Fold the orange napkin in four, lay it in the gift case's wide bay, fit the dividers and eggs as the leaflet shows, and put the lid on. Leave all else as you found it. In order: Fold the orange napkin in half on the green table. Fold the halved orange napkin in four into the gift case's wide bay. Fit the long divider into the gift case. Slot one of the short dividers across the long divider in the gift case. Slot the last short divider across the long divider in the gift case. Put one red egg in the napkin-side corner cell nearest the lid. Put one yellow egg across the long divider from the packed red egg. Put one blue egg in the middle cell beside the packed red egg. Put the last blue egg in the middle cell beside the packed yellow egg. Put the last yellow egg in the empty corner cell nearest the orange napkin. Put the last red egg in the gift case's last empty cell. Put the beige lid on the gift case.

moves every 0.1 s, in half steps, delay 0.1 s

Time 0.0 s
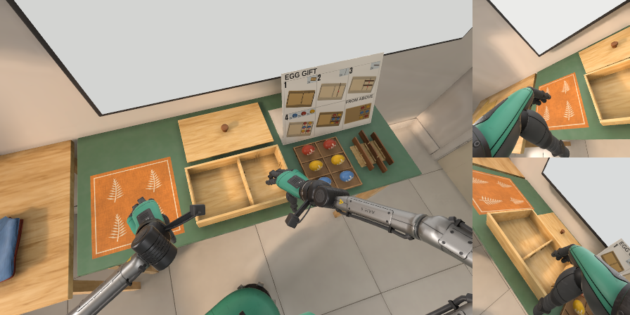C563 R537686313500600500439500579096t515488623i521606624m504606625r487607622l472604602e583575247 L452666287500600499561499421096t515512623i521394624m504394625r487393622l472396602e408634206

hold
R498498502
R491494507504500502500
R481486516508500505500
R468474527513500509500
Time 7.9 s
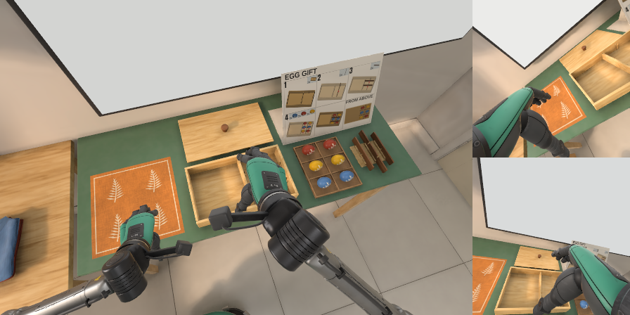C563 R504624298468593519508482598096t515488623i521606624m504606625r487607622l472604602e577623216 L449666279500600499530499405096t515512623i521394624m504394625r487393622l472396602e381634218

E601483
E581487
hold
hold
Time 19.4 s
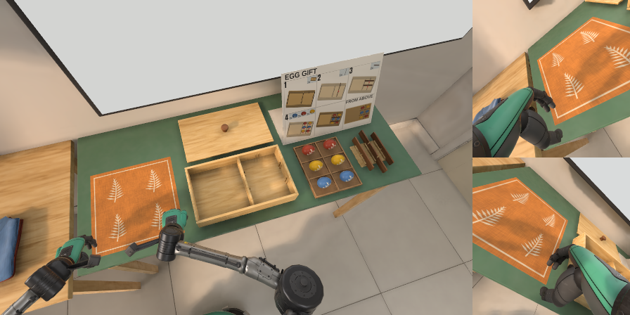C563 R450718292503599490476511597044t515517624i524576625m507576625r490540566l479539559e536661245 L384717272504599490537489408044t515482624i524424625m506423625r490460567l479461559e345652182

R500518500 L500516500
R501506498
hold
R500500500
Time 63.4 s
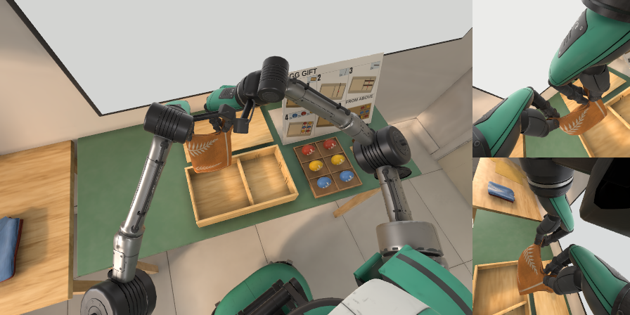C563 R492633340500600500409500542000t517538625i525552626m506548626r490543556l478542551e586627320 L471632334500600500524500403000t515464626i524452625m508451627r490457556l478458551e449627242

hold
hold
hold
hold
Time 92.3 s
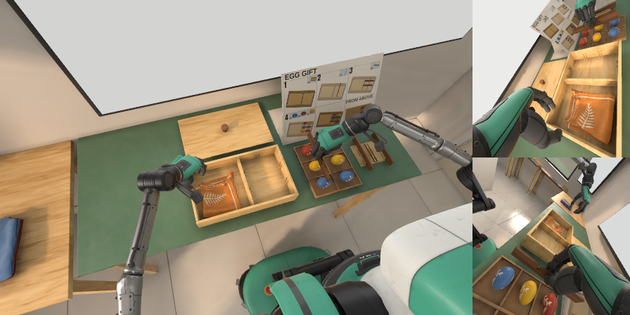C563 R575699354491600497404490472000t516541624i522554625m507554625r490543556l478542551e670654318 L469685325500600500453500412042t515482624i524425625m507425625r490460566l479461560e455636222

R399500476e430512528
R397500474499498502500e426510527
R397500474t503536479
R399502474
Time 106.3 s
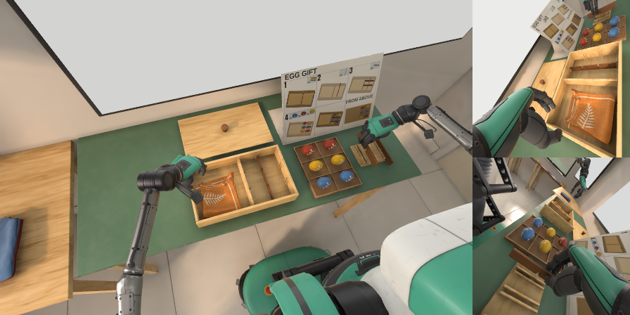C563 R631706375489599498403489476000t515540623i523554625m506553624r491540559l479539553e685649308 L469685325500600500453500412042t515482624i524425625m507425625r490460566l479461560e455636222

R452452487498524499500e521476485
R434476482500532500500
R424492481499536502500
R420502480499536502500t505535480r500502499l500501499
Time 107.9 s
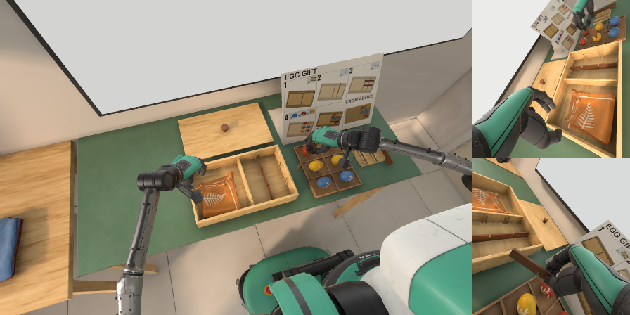C563 R570699359492599506426490566000t515540623i523554625m506553624r490543556l478541551e673656315 L469685325500600500453500412042t515482624i524425625m507425625r490460566l479461560e455636222

R417502479500538500500
R418502480501538498500e397530528
R418504480501538498500e390524522
R418502482502538501500e386520514
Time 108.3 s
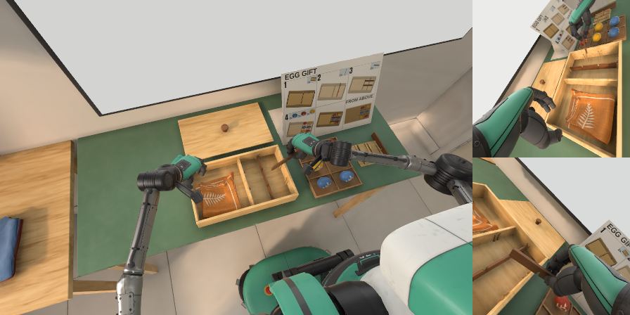C563 R552700355494599508446490584000t515540623i523554625m506553624r490543556l478541551e653664321 L469685325500600500453500412042t515482624i524425625m507425625r490460566l479461560e455636222

R422504481502536501500
R440512484501528498500
R460518489501518498500
R481512495500508500500
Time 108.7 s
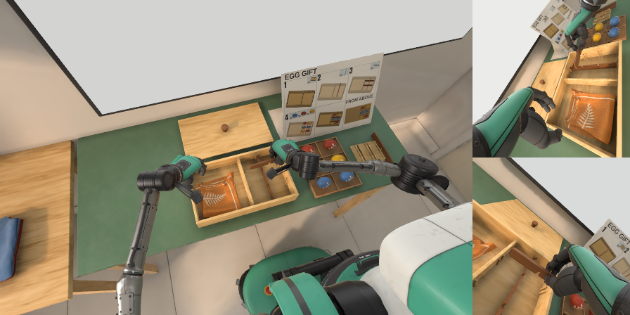C563 R536701351497599510469490595000t515540623i523554625m506553624r490543556l478541551e631667322 L469685325500600500453500412042t515482624i524425625m507425625r490460566l479461560e454636222

hold
R502500501
hold
hold
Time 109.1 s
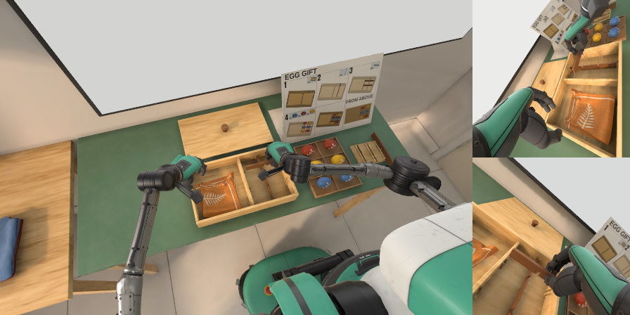C563 R534703350497599510473490596000t515540623i523554625m506553624r490543556l478541551e627668322 L469684325500600500453500412042t515482624i524425625m507425625r490460566l479461560e454636222

R495506503500498500500
R491514504498496501500
R493520502498496501500
R499518502
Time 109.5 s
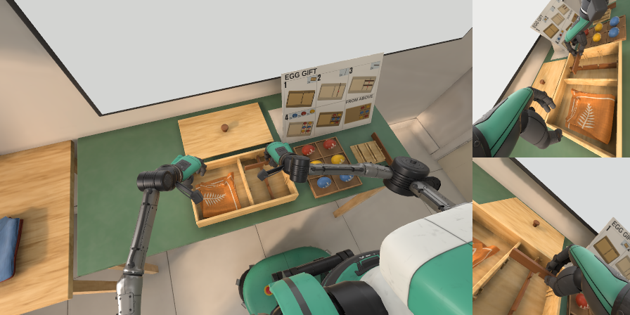C563 R533704351497600509471490595000t515540623i523554625m506553624r490543556l478541551e627669321 L469685325500600500453500412042t515482624i524425625m507425625r490460566l479461560e455636221

R504514501
R506510502
R506508502
R504506501
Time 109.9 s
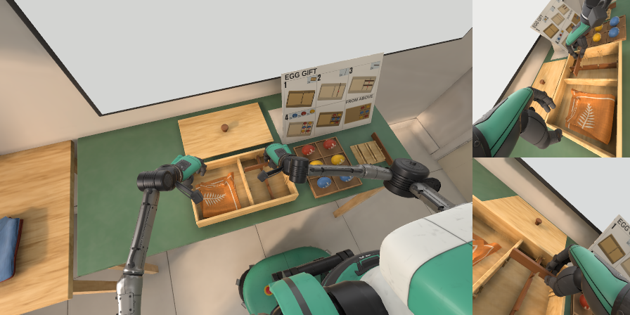C563 R533708351496600509470490595000t515540623i523554625m506553624r490543556l478541551e628670321 L469685325500600500453500412042t515482624i524425625m507425625r490460566l479461560e455636221

R501512498
R500520500
R500514500
hold
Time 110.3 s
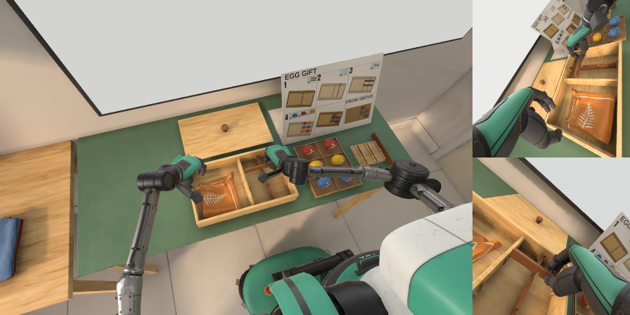C563 R533711351497600509471491595000t515540623i523554625m506553624r490543556l478541551e628671320 L469685325500600500453500412042t515482624i524425625m507425625r490460566l479461560e455636221

hold
R501500498
R498500493502502499500
R495500488503502497500
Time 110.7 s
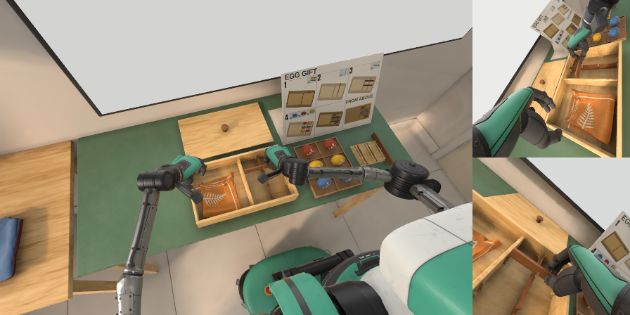C563 R533711351497599510471490595000t515540623i523554625m506553624r490543556l478541551e628671320 L469685325500600500453500412042t515482624i524425625m507425625r490460566l479461560e454636222

R495504488503502497500
R494506490501502496500
R494508492
R495510495e496498501
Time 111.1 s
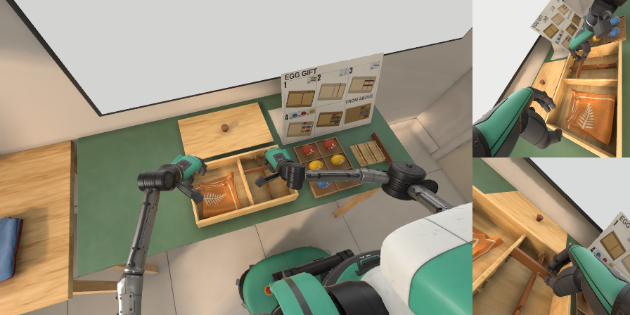C563 R533712349499599511472489596000t515540623i523554625m506553624r490543556l478541551e626672319 L469684325500600500453500412042t515482624i524425625m507425625r490460566l479461560e455636222

R495514495500500500500e498498499
R498500499e501502498
hold
R498500501
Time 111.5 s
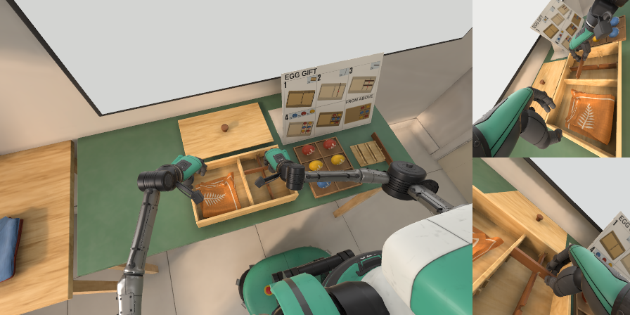C563 R533712349499599511473489596000t515540623i523554625m506553624r490543556l478541551e626671319 L469685325500600500453500412042t515482624i524425625m507425625r490460566l479461560e455636222

hold
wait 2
R499502498
R499506498
R499512498
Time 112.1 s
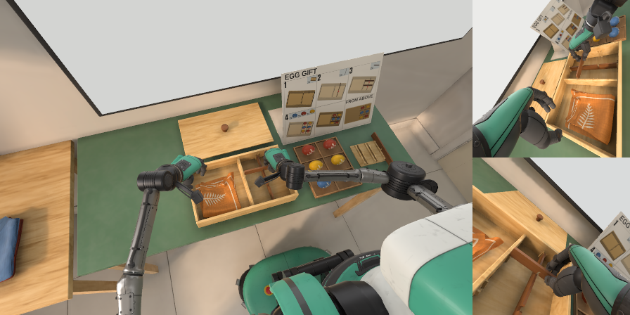C563 R533712349500599511472489596000t515540623i523554625m506553624r490543556l478541551e626672319 L469684325500600500453500412042t515482624i524425625m507425625r490460566l479461560e455636221

R499516498
R499520498
R498500499
hold
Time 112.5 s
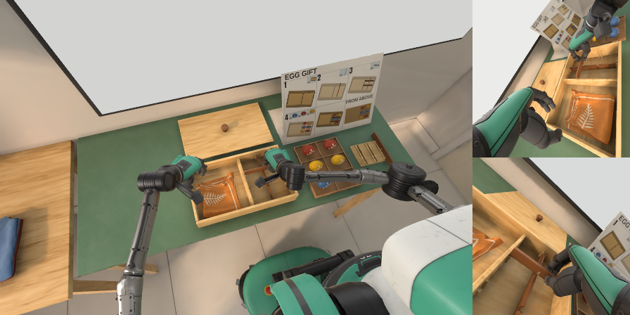C563 R533712349499599512473488595000t515540623i523554625m506553624r490543556l478541551e626672319 L469684325500600500453500412042t515482624i524425625m507425625r490460566l479461560e455636222

hold
hold
hold
hold
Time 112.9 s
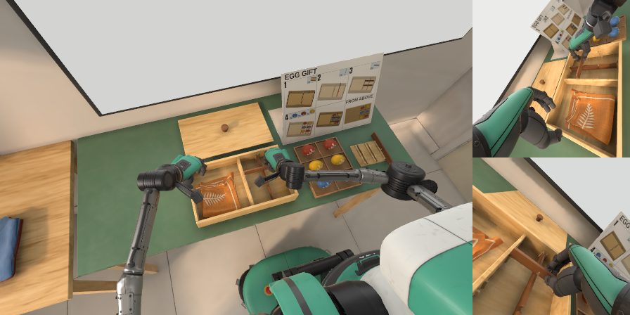C563 R533712349500599511472489596000t515540623i523554625m506553624r490543556l478541551e626672319 L469684325500600500453500412042t515482624i524425625m507425625r490460566l479461560e454636222

R500498500
R500494500
R499494504502498499500
R498496506
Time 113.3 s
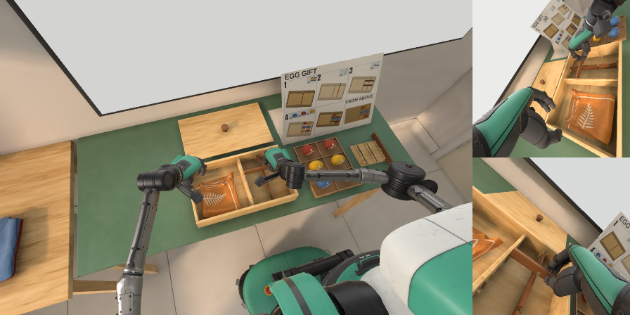C563 R533711349500599511472489595000t515540623i523554625m506553624r490543556l478541551e626672319 L469685325500600500453500412042t515482624i524425625m507425625r490460566l479461560e455636221

R498500506502498499500
hold
hold
R500498500
hold
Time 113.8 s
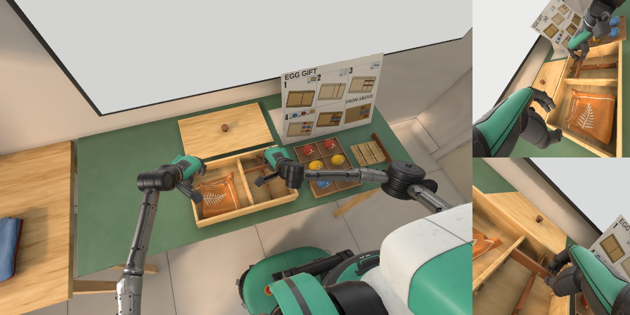C563 R533711350500599513471488595000t515540623i523554625m506553624r490543556l478541551e626671319 L469685325500600500453500412042t515482624i524425625m507425625r490460566l479461560e455636221

R501502502497500503500
R503508505495498505500
R501510504
R502512501
R501512498
